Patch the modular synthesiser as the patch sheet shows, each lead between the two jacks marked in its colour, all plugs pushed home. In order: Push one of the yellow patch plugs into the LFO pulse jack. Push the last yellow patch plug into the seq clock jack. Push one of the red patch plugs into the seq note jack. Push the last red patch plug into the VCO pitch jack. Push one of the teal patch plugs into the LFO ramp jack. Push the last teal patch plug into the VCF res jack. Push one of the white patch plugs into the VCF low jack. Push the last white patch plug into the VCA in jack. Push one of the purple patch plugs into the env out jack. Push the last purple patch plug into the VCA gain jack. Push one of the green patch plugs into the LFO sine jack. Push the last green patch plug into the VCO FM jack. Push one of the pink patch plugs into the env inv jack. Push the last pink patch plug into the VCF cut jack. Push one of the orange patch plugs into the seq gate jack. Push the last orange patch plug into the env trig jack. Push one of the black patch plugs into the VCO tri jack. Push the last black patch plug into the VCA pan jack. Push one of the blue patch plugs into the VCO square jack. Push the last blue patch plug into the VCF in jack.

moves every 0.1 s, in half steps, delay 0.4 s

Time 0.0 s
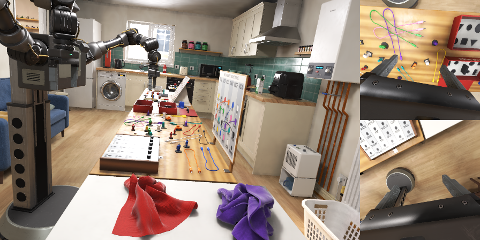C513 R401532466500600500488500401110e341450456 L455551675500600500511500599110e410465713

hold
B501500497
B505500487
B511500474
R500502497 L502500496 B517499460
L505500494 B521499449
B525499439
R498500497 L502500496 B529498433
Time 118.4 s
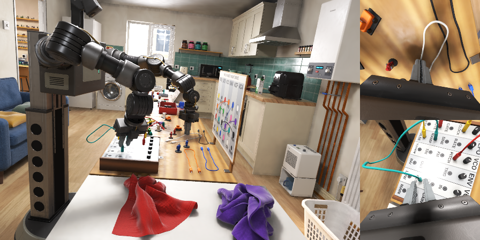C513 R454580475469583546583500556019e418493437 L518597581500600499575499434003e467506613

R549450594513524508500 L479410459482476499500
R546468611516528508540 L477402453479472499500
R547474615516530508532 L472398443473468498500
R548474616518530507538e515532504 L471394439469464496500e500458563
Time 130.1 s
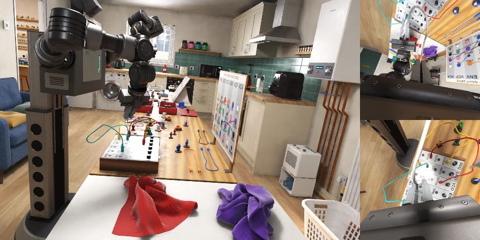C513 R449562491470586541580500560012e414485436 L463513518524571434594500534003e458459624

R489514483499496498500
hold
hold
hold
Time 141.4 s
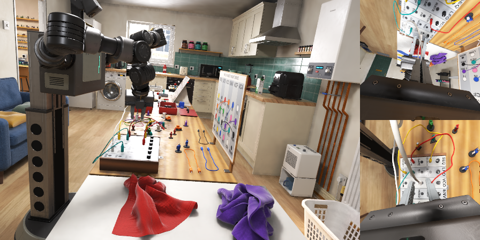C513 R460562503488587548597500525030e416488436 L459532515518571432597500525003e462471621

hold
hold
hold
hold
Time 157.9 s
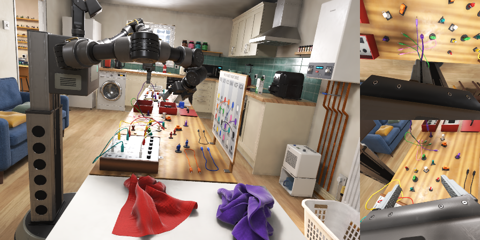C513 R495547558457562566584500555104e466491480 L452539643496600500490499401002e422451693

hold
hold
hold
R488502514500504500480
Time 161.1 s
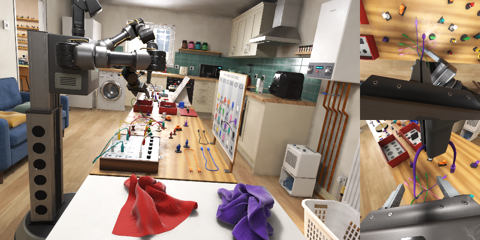C513 R445561646527564572594500465071e470503552 L452539643496600500489499401002e423451693

hold
hold
R499502498 L499496498
R496514498e498506501 L499482498500502500500
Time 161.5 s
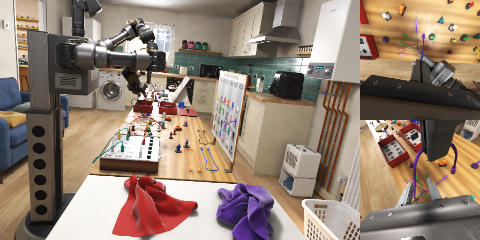C513 R445561646527564572594500465021e470503552 L452539643496600500489499401002e423451694

R493526498 L496466498499502498500
R492536499 L494446495499504498500
R492538499 L492432493499504498500
R492540499 L492426493499506498500
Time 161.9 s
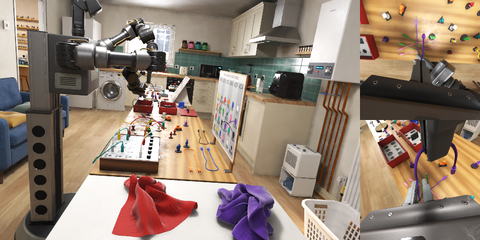C513 R445562646527564572594500465014e470503552 L452538643496600500489499401002e422450693

R492542496 L492424493498506497500e461458492
R493542498 L492424493498506497500e449446483
R492542499 L491424494500506497500e446444478
R492542499 L490424493499506498500e451452479
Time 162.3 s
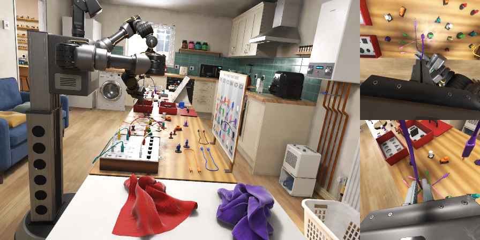C513 R443568646527564572594500465014e470508553 L451528642497600499486499401002e418446693

R492540496 L490424493499506498500e459462483
R493540498 L492426493499504498500e462466483
R492540499 L494426495499506498500e461468479
R492538499 L492426493498506497500e462468476
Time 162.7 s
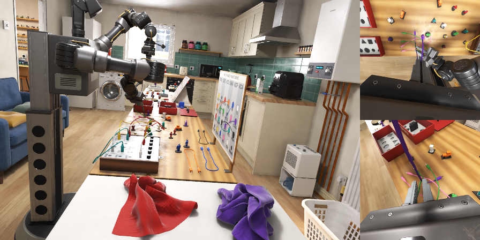C513 R442577645527564572594500465014e469518552 L449512641499600498482498402002e407435690

R493532498 L492424493498506497500e453462468
R496518498 L492428493500504497500e448458462
R497506500 L492432493499504498500e453462458
L492444493499504498500
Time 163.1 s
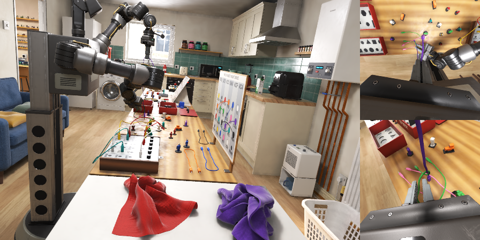C513 R440585645527564572594500465014e469525551 L448497640500600496478497403002e399429686

L495458496499504498500
L497476500
R499500498
R494498485
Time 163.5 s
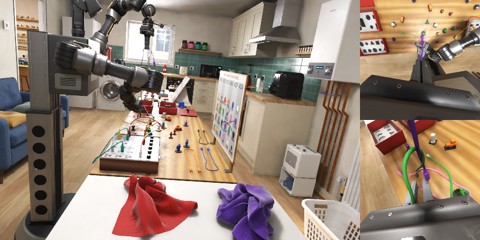C513 R440587645527564572594500465014e468527550 L446484638502600495475496403002e391422679

R486496465
R479492443e511492474
R476484428e515480474
R483456428e516438491
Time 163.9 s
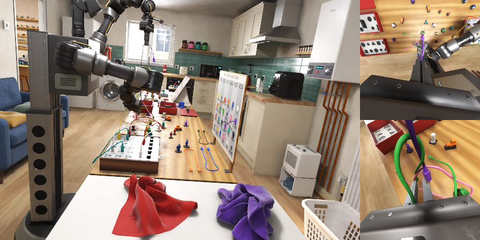C513 R439587644527564572594500465014e468527550 L446481638502600495474496403002e389420677

R494424439e512390513 L500500500
R511394464e507348522
R525386481500498500500e505348494
R545390476500492500500e516396422
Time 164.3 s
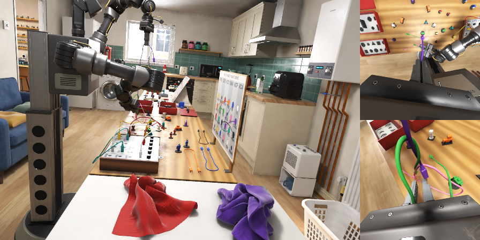C513 R435583632527564572594500465014e471523545 L446481638502600495474496403002e389420677

R559408455500482500500
R571436428500472500500
R578462411502466499500
R579480405503464500500
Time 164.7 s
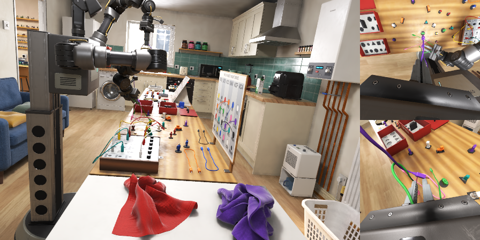C513 R439563626525564572594500467014e473497543 L446482639502600495474496403002e389421677

R579484405503462500500
R576486405503462500500
R575488403502462499500e456504375
R575488403502462499500e460490405
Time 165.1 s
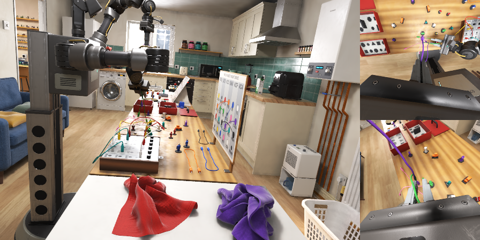C513 R453554611511564576599500486014e475504503 L446481638502600495474496403002e389420677

R576486402500460500500e468480434
R576486402501460502500e478476454
R575488403501462502500
R573490404500464500500
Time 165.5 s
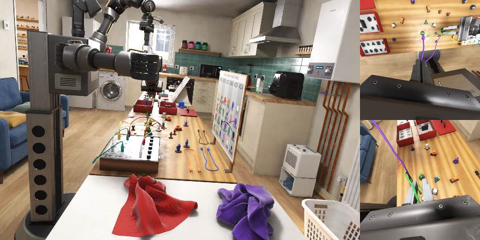C513 R468551592492563577599500511014e466506477 L446481638502600495474496403002e389421677

R569488410500466500500
R559488422500468500500
R550490437500474500500
R538492454498480501500
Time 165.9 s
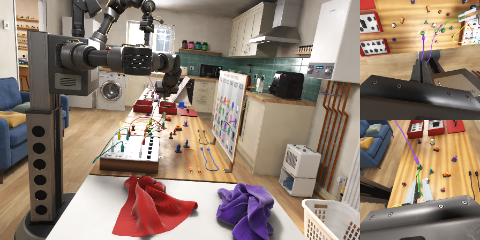C513 R483549573472562573593500536014e463501471 L446481638502600495474496403002e389420677

R526496468498486501500
R512498483
hold
hold
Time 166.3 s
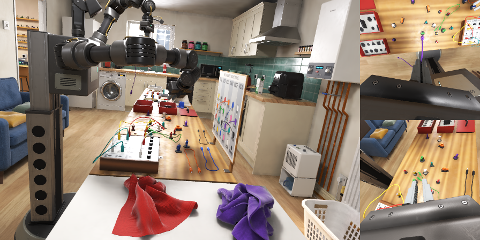C513 R494547560460561568586500551014e465493477 L446481638502600495474496403002e389420677

hold
hold
hold
R498502501
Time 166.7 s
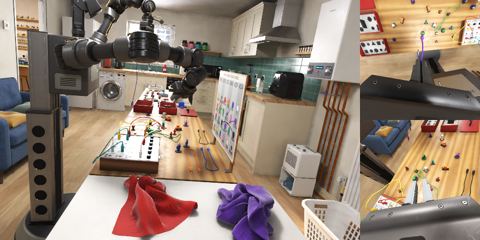C513 R495546557457561566584500554014e466491480 L446481638502600495474496403002e389420677

R498502501
hold
hold
hold
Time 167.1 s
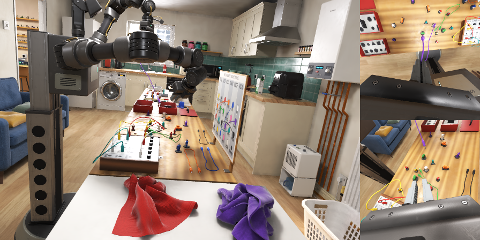C513 R495547558457562566584500554014e466491480 L446481638502600495474496403002e389420677

hold
hold
R500500500
hold
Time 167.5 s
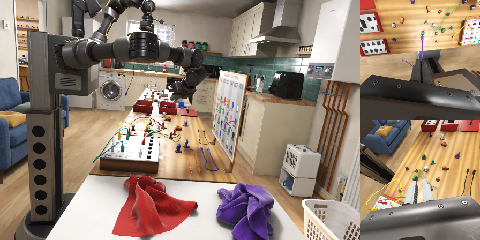C513 R495547558457562566584500554014e466491480 L446481638502600495474496403002e389420677

hold
hold
hold
hold
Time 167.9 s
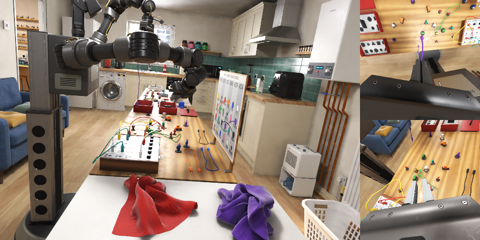C513 R495547558457562566584500554014e466491480 L446481638502600495474496403002e389420677

hold
hold
hold
hold
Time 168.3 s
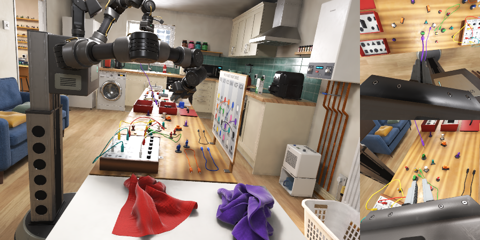C513 R495547558457562566584500554014e466491480 L446481638502600495474496403002e389420677

hold
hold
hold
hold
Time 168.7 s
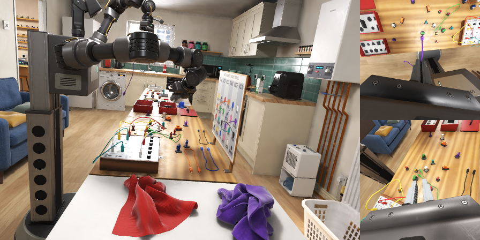C513 R495547558457562566584500554014e466491480 L446481638502600495474496403002e389420677

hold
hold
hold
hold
